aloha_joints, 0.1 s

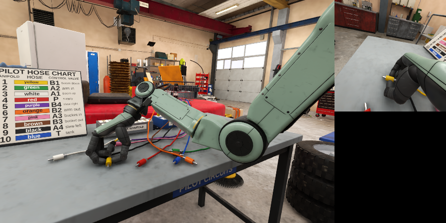R joints -8 25 86 42 -97 -33, 584 237 850, -32 19 -93, 50 86 0, 3, tips 22 39 129, 24 72 131, 8 52 90, -13 48 79. Torso joints 610. Camera 133 435 1100, 71 -68 -18, -69 -73 4
[-0.145, 0.432, 1.495, 0.728, -1.696, -0.585, 0.03, 0.022, 0.039, 0.129, 0.024, 0.072, 0.131, 0.008, 0.052, 0.090, -0.013, 0.048, 0.079, 0.610]

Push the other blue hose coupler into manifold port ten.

[-0.145, 0.434, 1.479, 0.732, -1.697, -0.585, 0.00, 0.023, 0.045, 0.125, 0.025, 0.064, 0.127, 0.008, 0.052, 0.088, -0.013, 0.049, 0.078, 0.609]
